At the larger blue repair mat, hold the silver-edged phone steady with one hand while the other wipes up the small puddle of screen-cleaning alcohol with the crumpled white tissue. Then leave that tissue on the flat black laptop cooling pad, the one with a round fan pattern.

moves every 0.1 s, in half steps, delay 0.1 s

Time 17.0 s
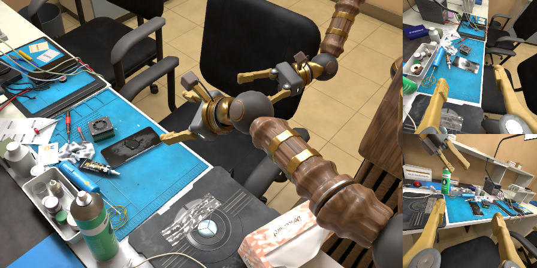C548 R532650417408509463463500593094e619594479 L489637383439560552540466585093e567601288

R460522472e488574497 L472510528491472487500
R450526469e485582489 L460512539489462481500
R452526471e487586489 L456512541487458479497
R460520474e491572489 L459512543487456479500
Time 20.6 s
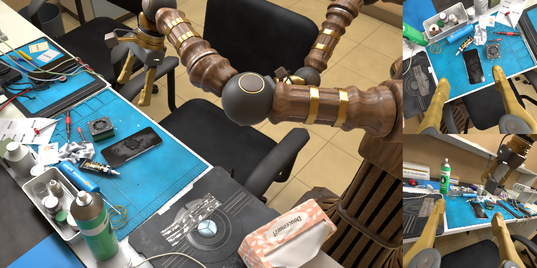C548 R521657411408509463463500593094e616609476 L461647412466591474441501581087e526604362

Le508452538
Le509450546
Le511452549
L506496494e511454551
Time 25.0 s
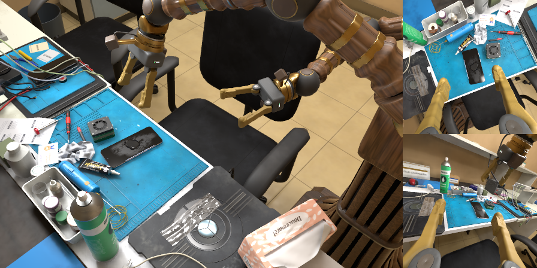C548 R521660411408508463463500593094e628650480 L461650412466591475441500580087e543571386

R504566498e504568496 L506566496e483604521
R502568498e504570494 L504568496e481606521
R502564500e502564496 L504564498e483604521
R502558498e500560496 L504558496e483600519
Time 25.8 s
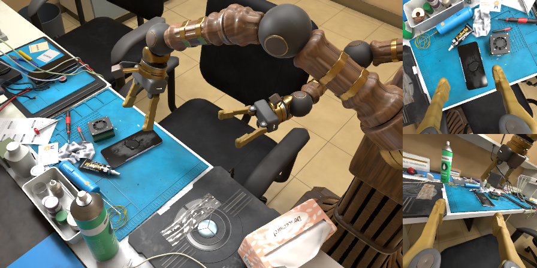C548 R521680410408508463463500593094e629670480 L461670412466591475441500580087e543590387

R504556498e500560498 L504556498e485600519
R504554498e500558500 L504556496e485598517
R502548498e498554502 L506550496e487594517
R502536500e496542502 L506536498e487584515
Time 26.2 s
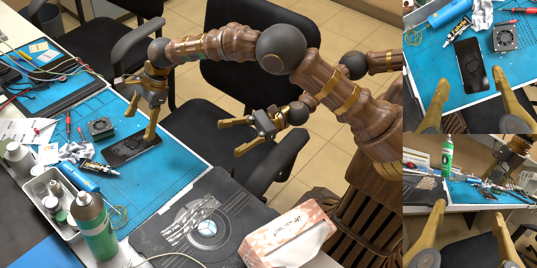C548 R521689410408508463463500593094e629679480 L461680412466591475441500580087e543600387

Re496526502
hold
hold
L504500496
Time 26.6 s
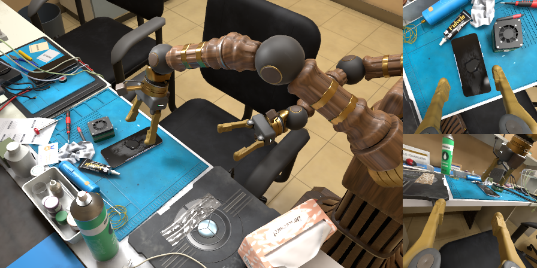C548 R521691410408508463463500593094e628681480 L462682412466591475441500580087e543603386

hold
hold
hold
hold
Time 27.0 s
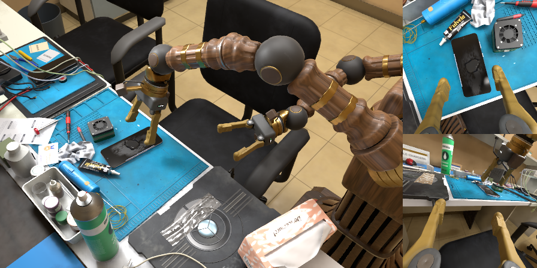C548 R521691410408508463463500593094e628682480 L461682412466591475441500580087e543603386

hold
hold
hold
hold
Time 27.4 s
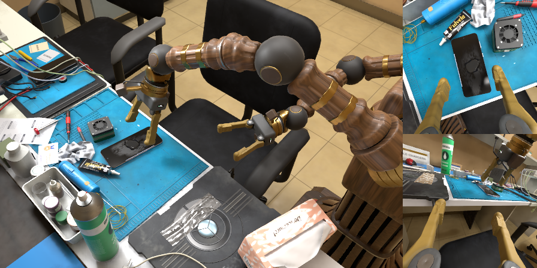C548 R521691411408508463463500593094e628682480 L461682412466591475441500580087e543604386

hold
L498514492
L489530489e469564510
L483542485e462574508
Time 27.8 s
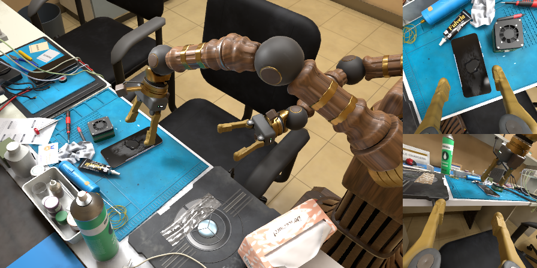C548 R521691411408508463463500593094e628682480 L461684412466591475441500580087e542605386

L481546483
L483540483
L485536485500498502500
L489528489
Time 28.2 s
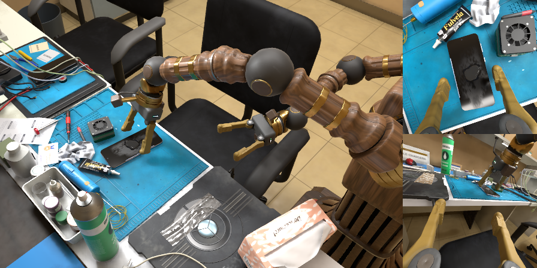C548 R521691411408508463463500593094e628682480 L457691410467591475440500580087e538611385

L493520490
L499512492
hold
hold
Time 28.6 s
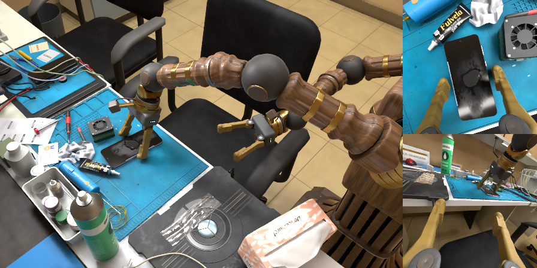C548 R521691411408508463463500593094e628682480 L456693409466591475440500580087e537613385

hold
L504500494500500500494
L504496494500500500490
L504496496500500500494
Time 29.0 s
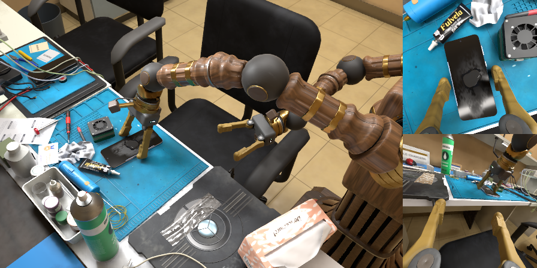C548 R521691410408508463463500593094e628682480 L456693409466591475440500580077e537613385

L504496496
hold
L506496496498500502495
hold
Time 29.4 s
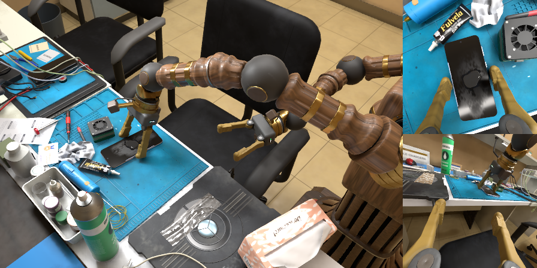C548 R521691410408508463463500593094e628682480 L455693409466591475440500580075e537613385

hold
hold
hold
hold
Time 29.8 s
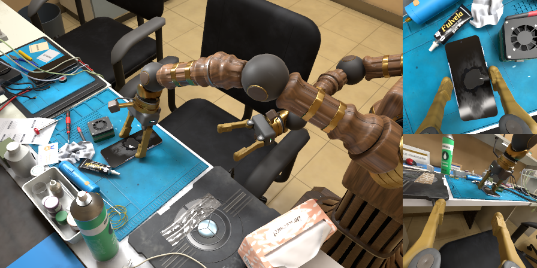C548 R521691410408508463463500593094e628682480 L455693409466590474440500580075e537613385

L510496497
L518494497
L530492496500502500500
L542492493500506500500
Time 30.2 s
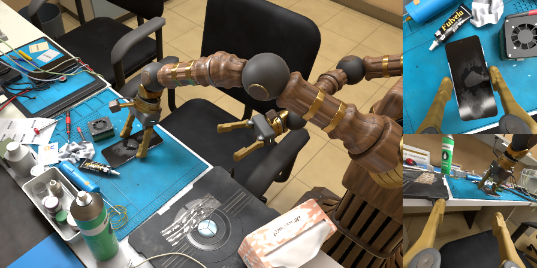C548 R521692411408508463463500593094e628682480 L457693409466590474440500580075e538611385

L554492491500510500500
L563492488500516500500
R498498498 L575494485500520500500
R488498501 L585494481500524500500
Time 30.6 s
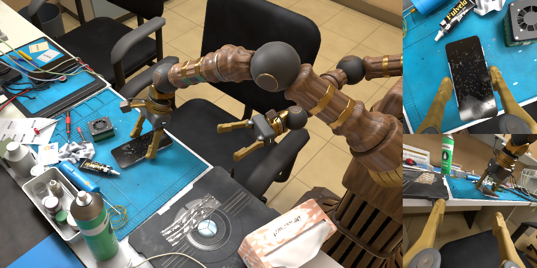C548 R521692411408508463463500593094e628682480 L465692407464590477446500584075e542602382

R478498501 L593496480500526500500
R472496502502498500500e481480485 L593496480500524500500
R470498498e477478481 L591498482500520500500
R470498496e477478477 L583498487500516500500
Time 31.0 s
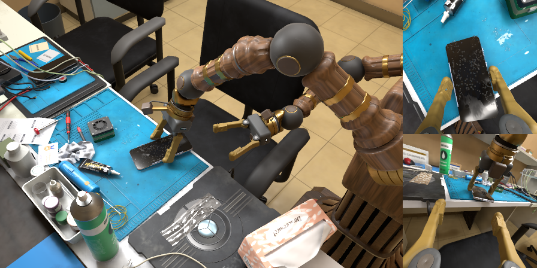C548 R516691411408508462462500593094e626679478 L479692404461590482458500591075e550591380

R469498492e476484471 L575498489
R471496490e476488467 L566498494500506498500
R471496488e480490467 L556498496
R475498488e482492467 L548498497
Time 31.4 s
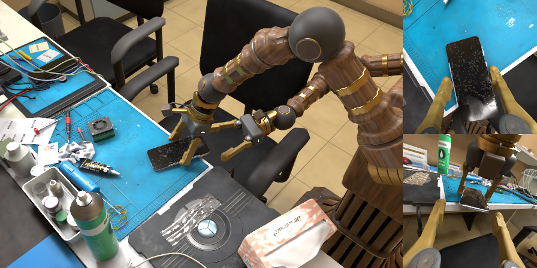C548 R511692410408509462462500592094e622676475 L490692403460590484462500593075e556585381

R479496489 L536498498
R483496491 L522500497
R487496491 L512502497
hold
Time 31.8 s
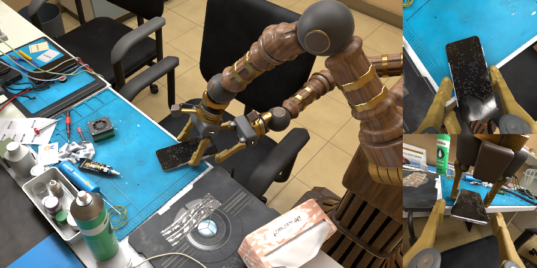C548 R507692408408509462462500592094e620675471 L494693403461591484462500593075e559584382

hold
hold
R502496498500502500492
hold
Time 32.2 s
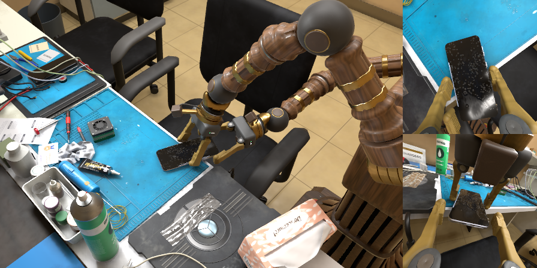C548 R507692408408509462462500593094e620675470 L494693403461591484462500592075e559584382

hold
R504496500500500500500
hold
R504496500500500500495
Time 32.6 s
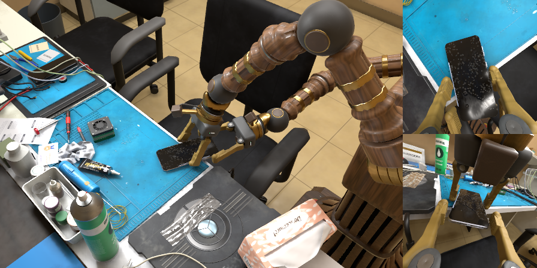C548 R507692408408509463462500593086e620674470 L494693403461591484462500592075e559584382

hold
hold
R504496498
R504496498500500500497
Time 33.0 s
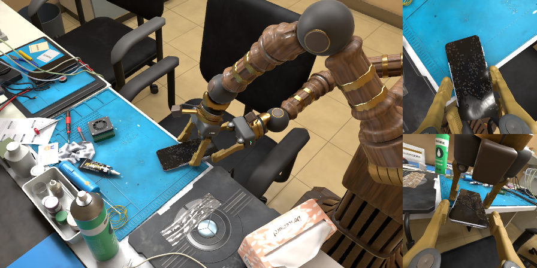C548 R507692408408509463463500593081e620674470 L494693403461591484462500592075e559584382

hold
R504496498500500502496
hold
hold
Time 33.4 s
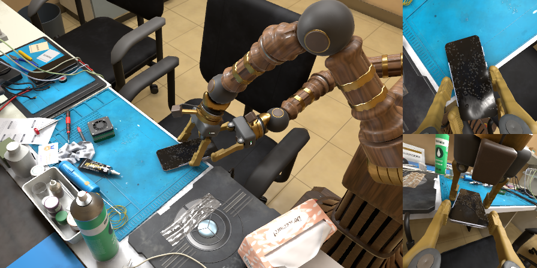C548 R507692408408509463463500593076e620675470 L494693403461591484462500593075e559584382

hold
hold
L502498498500500500506
hold
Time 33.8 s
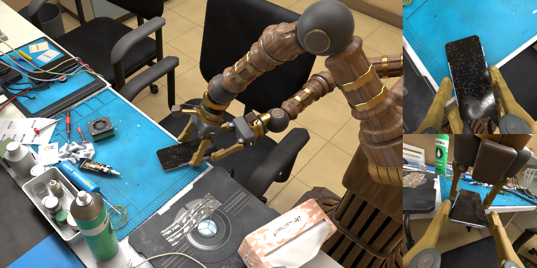C548 R507692408408509463463500593076e620675470 L494693403461591484462500593080e559584382

hold
hold
L502500498500500502507
hold
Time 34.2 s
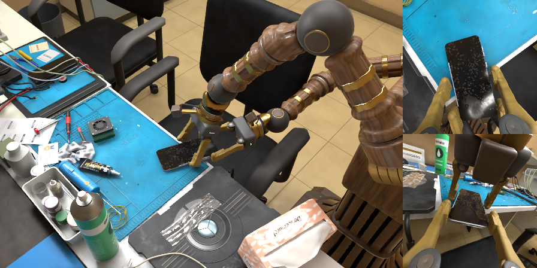C548 R507692408408509463463500593076e620675470 L494693403461591484462500592088e559584382

hold
hold
L502488498
L500472498
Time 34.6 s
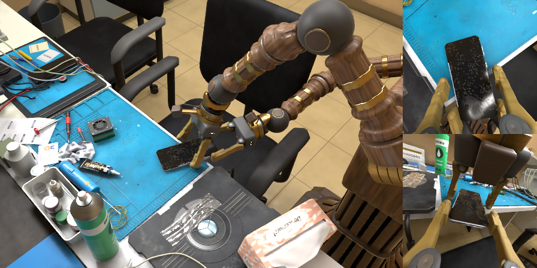C548 R507692408408509463463500593076e620675470 L494693403460590484462500592088e559584383

L496450496
L488430497e494494472
L466422496498504506495e491500479
L432426498495508514500
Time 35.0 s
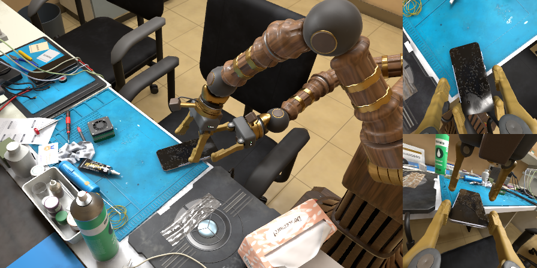C548 R507692408408509463463500593076e620675470 L492684403460590484462499593084e561580377

L400440500491512523493
L376458502490514529500
L364474503490516533495
L358486505490516535500
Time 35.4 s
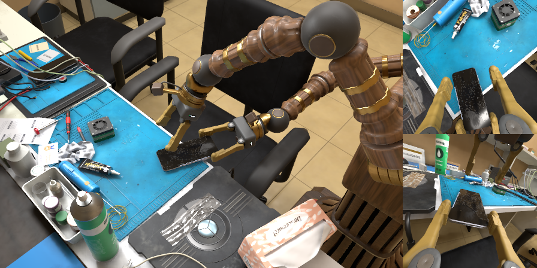C548 R507692408408509463463500593076e620675470 L474676404448583483469499595072e557583378

L358494505490518537495
L362498505490518535500
L372500502492516533496
L382502501492514531500
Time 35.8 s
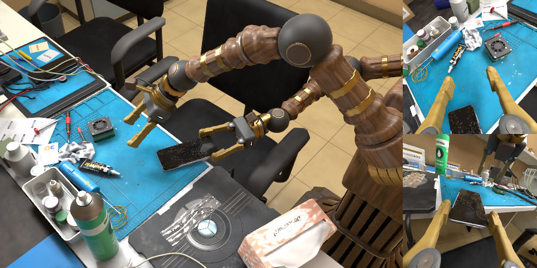C548 R507692408408509463463500593076e620675470 L452675405432572485477500597063e550593384

L394504499494514526500
L406506496495512522500
L419508493497510518497
L431510492497508516500
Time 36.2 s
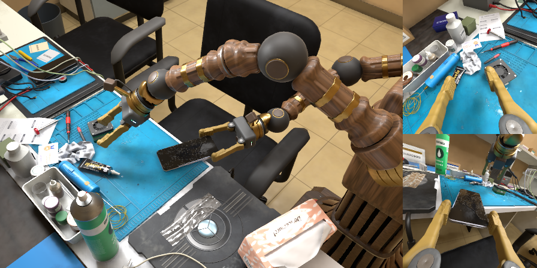C548 R507692408408509463462500593076e620675470 L435676405423563487483500599060e542604386

L445510493499506512500
L457508493499506510500
L472504494499504508500
hold
